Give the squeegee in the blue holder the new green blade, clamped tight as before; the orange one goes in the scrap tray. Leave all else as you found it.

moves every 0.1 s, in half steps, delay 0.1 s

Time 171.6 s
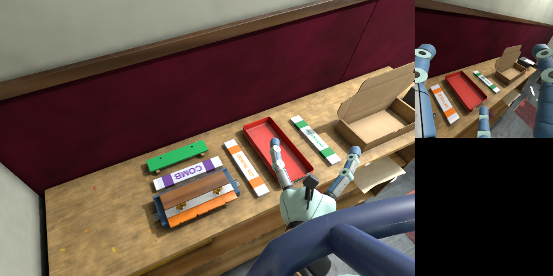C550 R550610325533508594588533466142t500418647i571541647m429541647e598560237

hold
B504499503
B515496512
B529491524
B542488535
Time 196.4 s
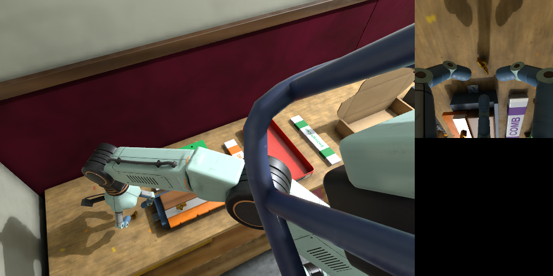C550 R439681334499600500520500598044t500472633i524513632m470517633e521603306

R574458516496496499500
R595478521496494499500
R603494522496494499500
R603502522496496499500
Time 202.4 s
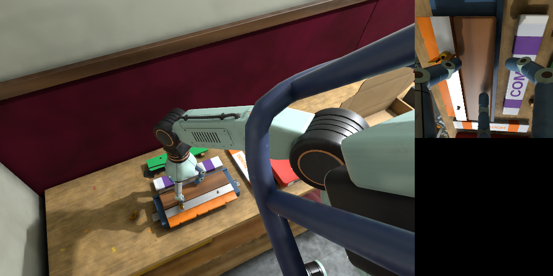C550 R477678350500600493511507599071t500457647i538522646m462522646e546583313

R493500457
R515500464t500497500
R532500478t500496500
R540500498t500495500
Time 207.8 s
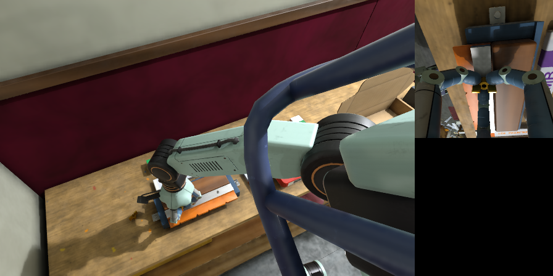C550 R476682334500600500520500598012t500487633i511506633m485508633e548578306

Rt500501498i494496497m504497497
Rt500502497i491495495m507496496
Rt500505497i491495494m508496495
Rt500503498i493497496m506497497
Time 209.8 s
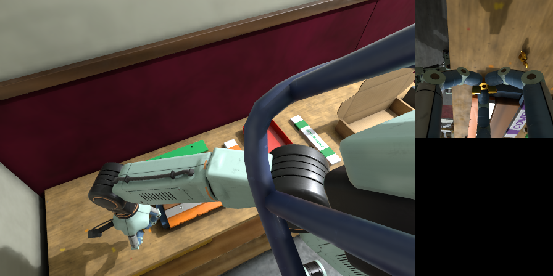C550 R449682315500600500493500600009t500489632i510505633m486507633e528591299

R498558499499490502500t500504498i492497495m508497495
R502532501
R500510500500498500500t500502499i494499496m505498497
R500502500
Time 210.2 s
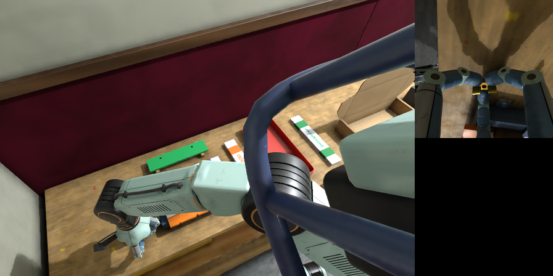C550 R448693315500600500487500599009t500489632i510505633m486507632e526594300

hold
hold
hold
R498504499501500498500
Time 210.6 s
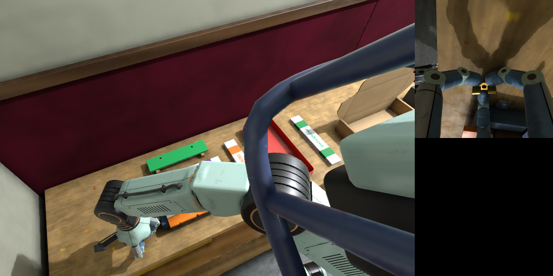C550 R448693315500600500486500599009t500489632i510506632m486507632e526594300

R498510499502500497500
R498514499502500497500
R498512499502500497500
hold
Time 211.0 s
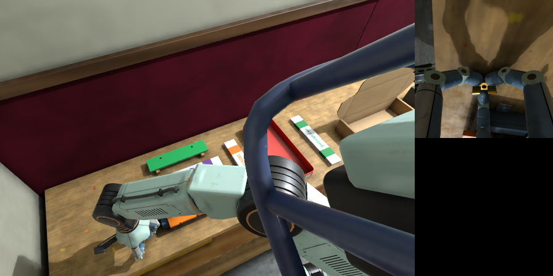C550 R448695314503600501486499599009t500489632i510506632m486507632e524596299

R500502500
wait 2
Rt500501499i497499498m503499498
Rt500499500i499500500m501500500
Rt500498500i502501500m498501500
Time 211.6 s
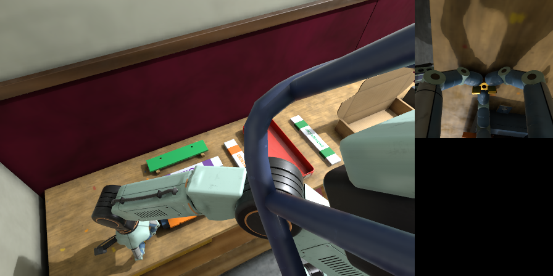C550 R448696314503600501486499599010t500489632i510506632m486508632e524596299

Rt500496500i504502500m496502500
Rt500489500i511506500m491505500
Rt500483502i516510500m486508501
Ri512507500m492505500
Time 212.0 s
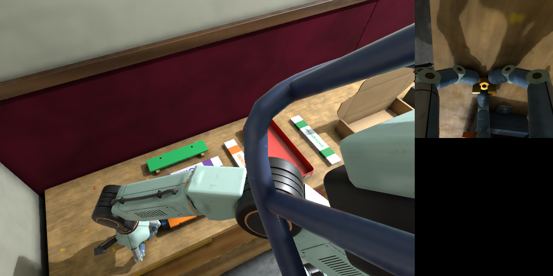C550 R448696314503600501486499599025t500481632i517509633m480511633e524596299

Rt500492501
Rt500496501
Rt500497500
R500500500t500496501i499500500m501500500
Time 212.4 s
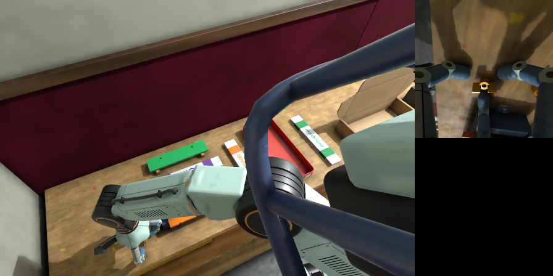C550 R448695314503600501486499599044t500470633i526515633m474515632e524596299

Rt500500499i496498498m504498498
R500482500502504501500t500504499i493496497m507496497
R501454498503514502500t500506498i493496497m507496497
R503432499504522505500t500501500i503502502m497502502
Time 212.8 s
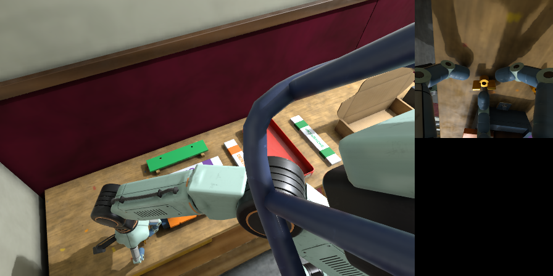C550 R448693314502600502489498599036t500471632i521512631m478512630e524595299

R506420502504526505500t500498501
R524432511504528505500t500497501i506503502
R545458526504532508500
R568480539504534508500
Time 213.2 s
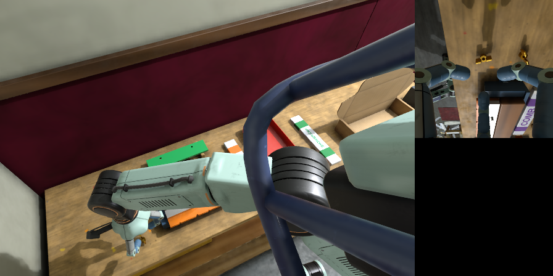C550 R451678316498600505509495599043t500470633i525515633m475515633e531587298

R582496546505532506500
R588506548504532505500
R590508549504532505500
R590508549505532506500
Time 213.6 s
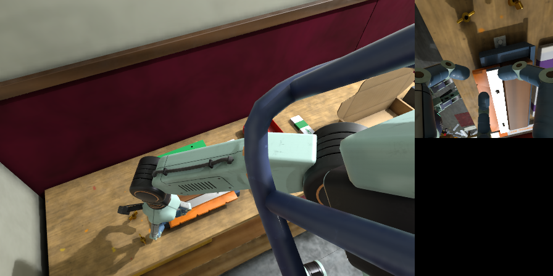C550 R472677328494599510537493593044t500470633i526515632m474515633e550575301

R588508548505532506500
R580506543505528503500
R564504534503524502500
R542504524503516502500
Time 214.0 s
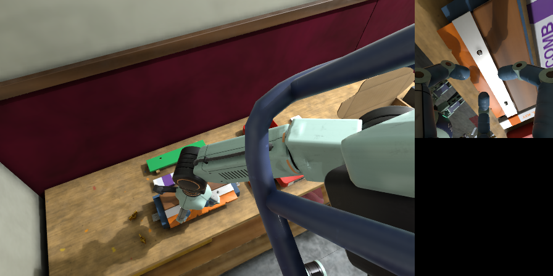C550 R487679336493599514555492583044t500470633i526515632m474515633e559570301

R518502510
hold
hold
hold
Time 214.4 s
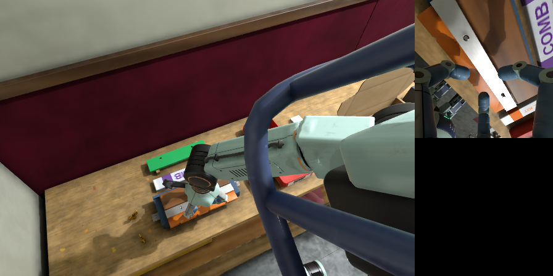C550 R491679338493599515559492580044t500470633i526515632m474515633e563569301

R499510502
R499522502
R499526502
R499522502
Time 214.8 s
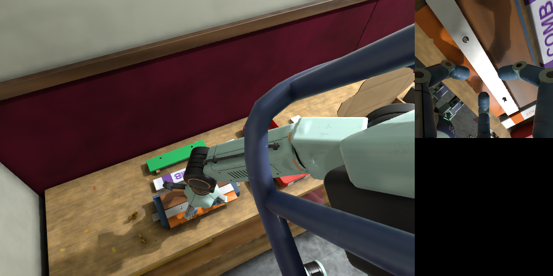C550 R491682338493599515559492580044t500470633i526515632m474515633e561569301

R500514500
hold
hold
Rt500510500i490495501m509495500
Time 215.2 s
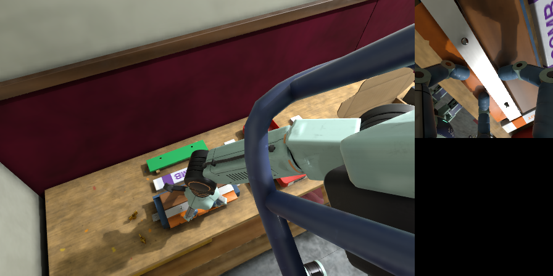C550 R491684339493599516559492580044t500470633i526515632m474515633e560570302

hold
R500502500498500499500t500505500m505497500
Rt500498499i499499499m501500499
Rt500500498i496497497m503499498
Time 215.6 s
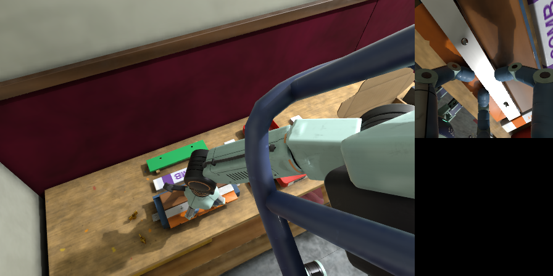C550 R491684339493599515559492581031t500477634i521513634m480511633e560570302

Rt500502498i495496497m505499497
Ri495497498m505498498
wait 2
R502498501m503500498
R501492503m503501499
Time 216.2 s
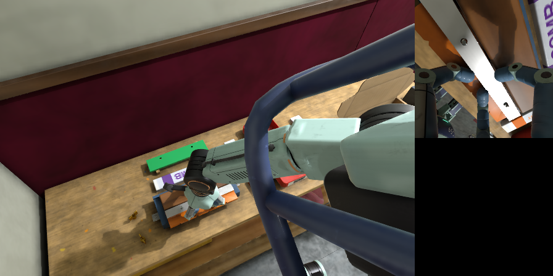C550 R491684339493599515559492580029t500477632i522512633m482508632e560570302

R499486502i494496497
R500480500t500503499i492496496m505499498
R500480500t500504499i491495496m506499498
R500480500t500505498i491495495m507498497
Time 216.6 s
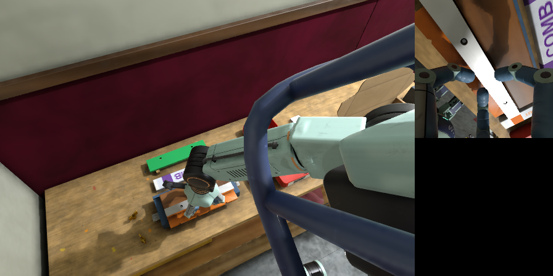C550 R491681339493599515559492581029t500477632i522512633m482508631e561570302

R500480500i490494494
R500480500
R500488500m505501498
hold
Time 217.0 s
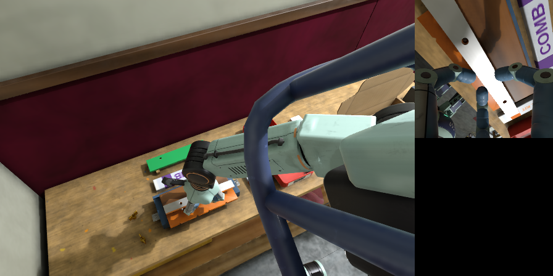C550 R491677339493599515559492581026t500479632i522513634m484506631e563569301

hold
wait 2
R490500522503500499500
R480500544504500498500
R477506552504500498500
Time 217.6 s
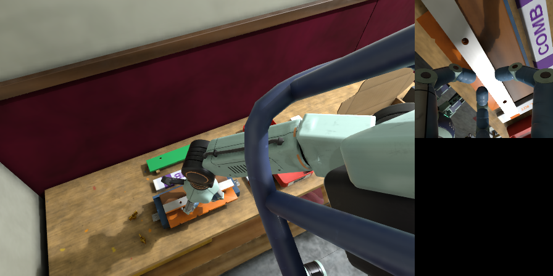C550 R490677341493599516559491581026t500479632i522513634m484506631e562569301

R477514547504498498500
R486520531504498498500i490493494m505503499
R494522513
hold
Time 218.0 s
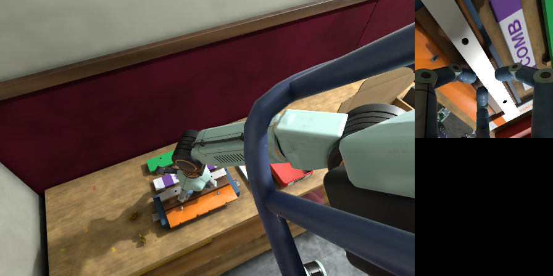C550 R486681351496598518558488581026t500479631i522513634m484507631e555574306

Ri490494494m505500498
R501500498
hold
R500500500m504500498
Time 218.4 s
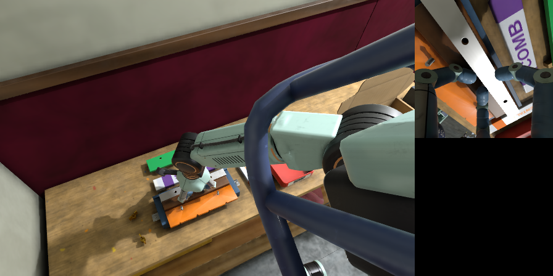C550 R486682351495598518558488581026t500480631i522513634m485506631e555574306

Rt500500499i493496495m501502498
Rt500496501i498499498m496505501
Rt500493502i502501499m492507502
Rt500493502i503501499m492507503
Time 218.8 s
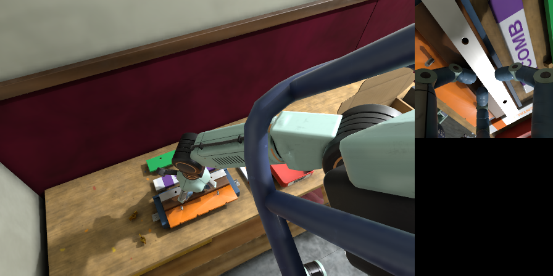C550 R486682351495598518558488581027t500479631i522513634m483507630e555574306

Rm494505502
hold
Rm499501500
hold
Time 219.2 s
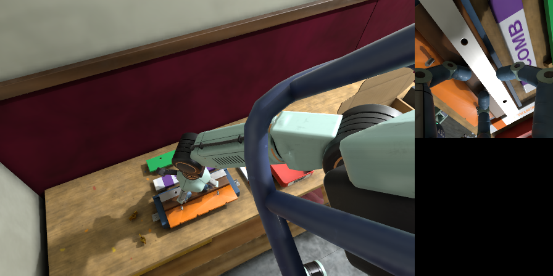C550 R486682351495598518558488581041t500472633i524514633m475514633e555574306

hold
R500496500499500502500
R501480498496500509500
R502466497493500517500
R505472493487500523500
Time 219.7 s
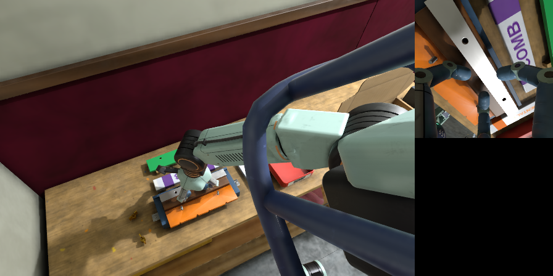C550 R485679350491598516558492581041t500472633i525514633m476514633e557573306

R503486495479500527500
R502492497479500531500
R503492495482500534500
R504490491488502535500
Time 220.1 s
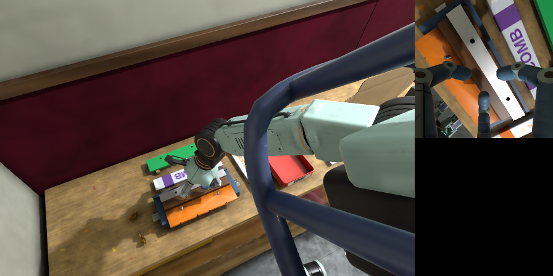C550 R486675349470595504558515580041t500472633i525514633m476514633e565570305

R503492488494506537500
R504492483502510536500
R506490480510512531500
R510490471520516521500
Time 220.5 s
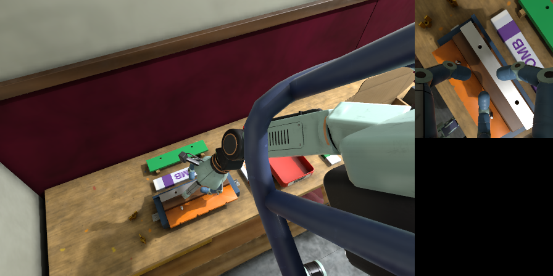C550 R486673346446584505556531577041t500472633i525514633m476514633e573566302

R510492464527518511500
R514500461529518503500
R514504461532518500500
R512506462533516498500
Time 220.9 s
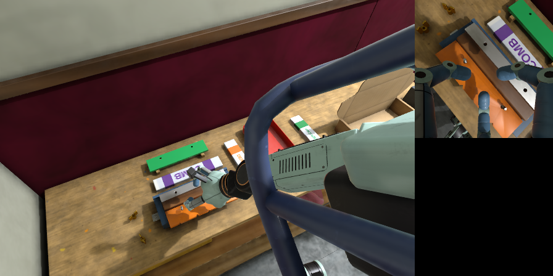C550 R489672339443577529564520574041t500472633i525514633m476514633e580563294

R510508464534514497500
R511510469533512491500
R510514471532510485500
R510518475532508485500
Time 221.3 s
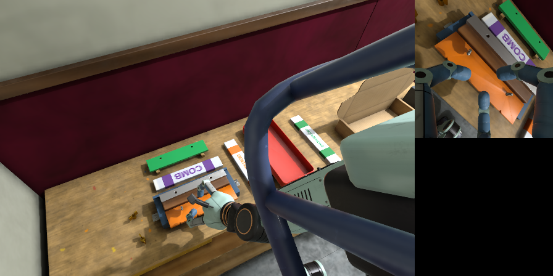C550 R492673332451569552571498570041t500472633i525514633m476514633e578562292

R506516485524506490500
R503508495
hold
hold
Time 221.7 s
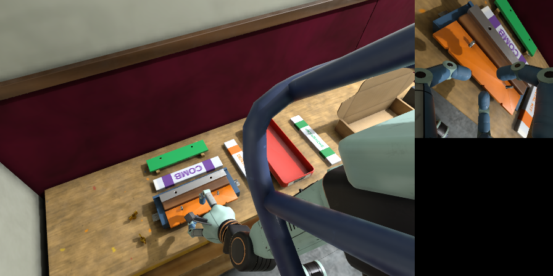C550 R493676330457565563573484566041t500472633i525514633m476514633e570564292

hold
hold
hold
R511512505501494498500
R520526509504488498500
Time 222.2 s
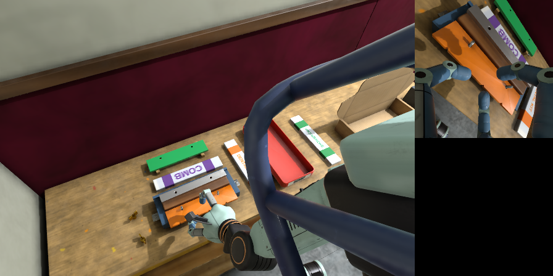C550 R493676330457565563573484567041t500472633i525514633m476514633e570564292

R519536508509490497500
R508542503518496495500
R498538499527504499500
R492530497535508502500
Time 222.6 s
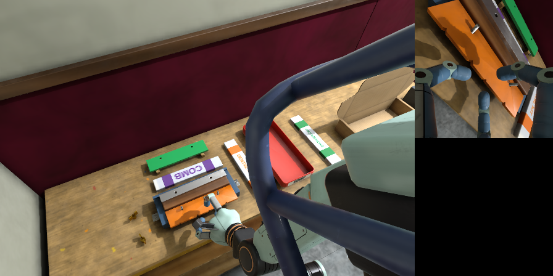C550 R496684331455559567569475568041t500472633i525514633m476514633e563567294

R491518492538508502500
R493508488536510500500
R496500488533510498500
R499496487528508498500
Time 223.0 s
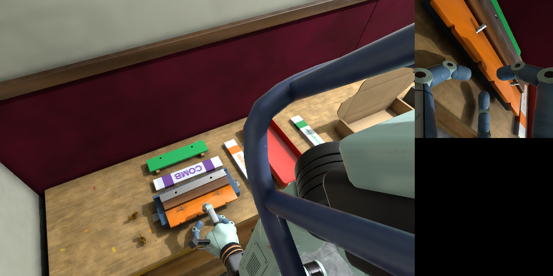C550 R495686330461537584573457553041t500472633i525514633m476514633e538579290

R500496493517504500500
R499498497506502499500
hold
hold
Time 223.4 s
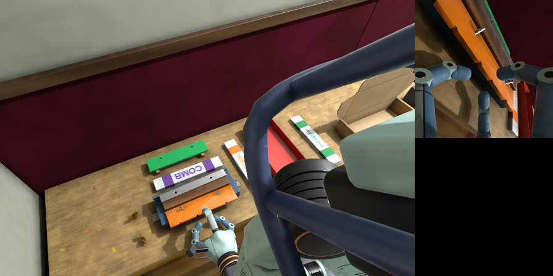C550 R495685329463531588574453548041t500472633i525514633m476514633e534582288

R499506512503500502500t500506500i495498500m505497500
R497512522507500505500
R493510524508500503500i495498500
R491506523508500503500t500503500i496497500m505497500
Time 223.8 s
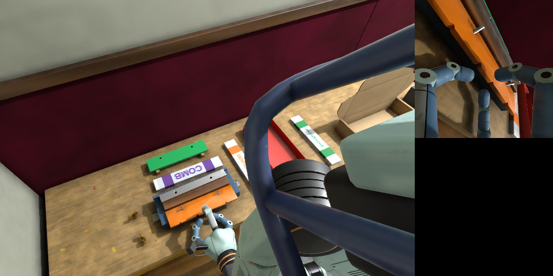C550 R494687332462528588575452547032t500477633i521512633m479512633e532584290

R492502519508500503500t500503500i496497500m505497500
R494502513506500502500i496497500m505497500
R497500505503500502500t500504500i495497500m505497500
R499498502503500502500t500504500i495498500m505497500
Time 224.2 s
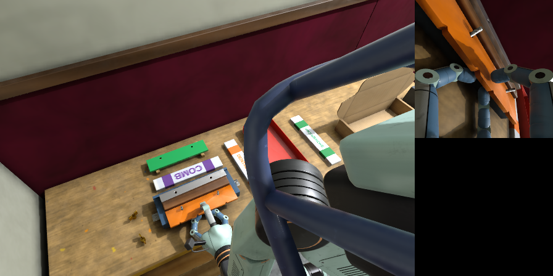C550 R493687335462523590575451544022t500480633i516509633m485509633e529588292

Rt500504500i495498500m505497500
Rt500505499i495497499m505497499
Rt500505499i500500499m506497499
Rt500505499i500500499
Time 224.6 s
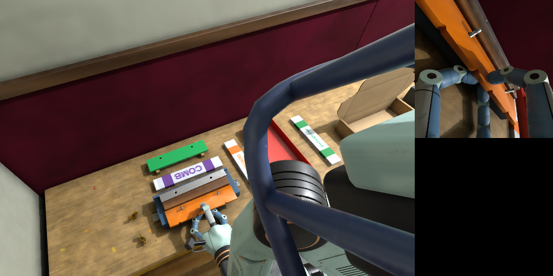C550 R493687335462521590576451544012t500485633i512507633m488506634e528588293

Rt500505499m506497498
Rt500505500m506497499
Rt500505500
Rt500505500
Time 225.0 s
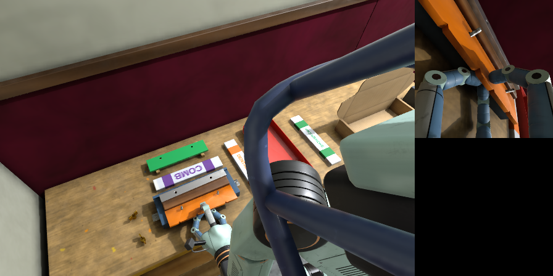C550 R493687335462521590576451544007t500490633i514508633m493503634e528588293

Ri499499499m502500498
Rt500503497i494497496m506497495
Rt500506494i490494493m510495491
R500500500502500501500t500508493i487493491m513493489
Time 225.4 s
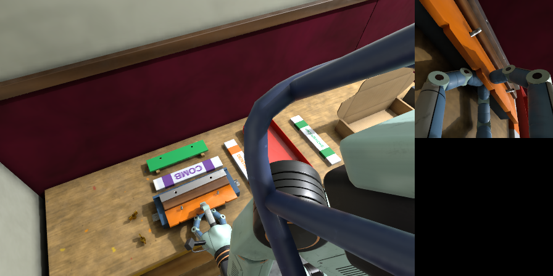C550 R493687335462521590576451544005t500492633i514508633m494503633e528588293

R500498500509500504500
R500494500519500508500t500506495i489494493m510494492
R500490500520500509500t500507495i488493492m511494491
R500488500517500507500
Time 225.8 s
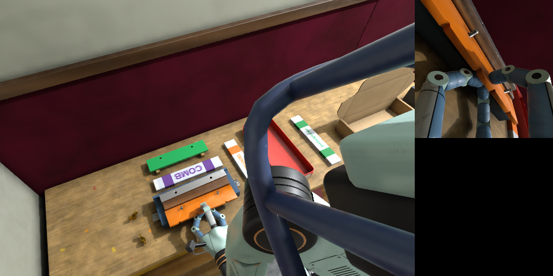C550 R493686336461511591578451539004t500493632i514508633m494502633e525592293

R501486498509500504500m512494491
R501484498505500503500
R501482498
R500480500
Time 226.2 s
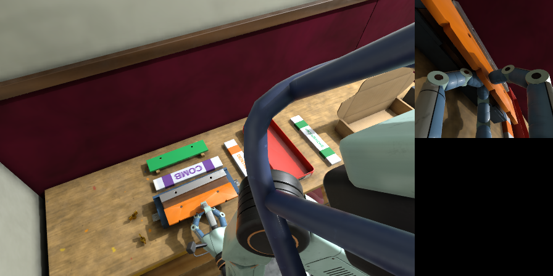C550 R493682336461504592579451536004t500492632i514508633m494502633e523594292

R500474500
R501472498
R501480498
R500494500503500499500
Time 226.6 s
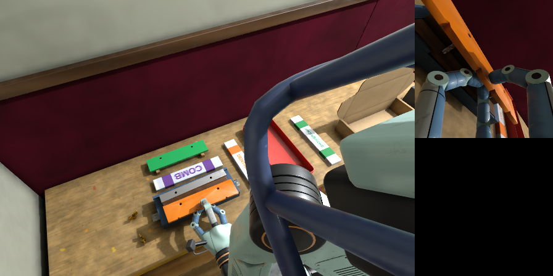C550 R493677335461504592579451536004t500492632i514508633m494502633e527589292

hold
hold
R507488524486502493500
R518478548471502485500
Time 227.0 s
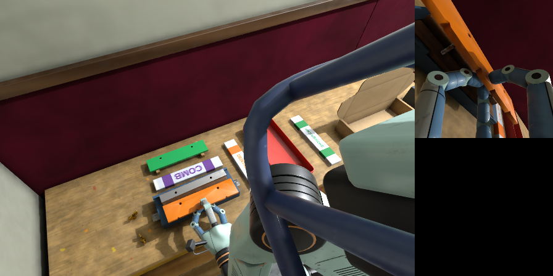C550 R493677336461505592579450536004t500492632i514508633m494502633e527589292

R527472560465500484500
R529474561465496484500
R533472561465494484500
R539472563466490482500
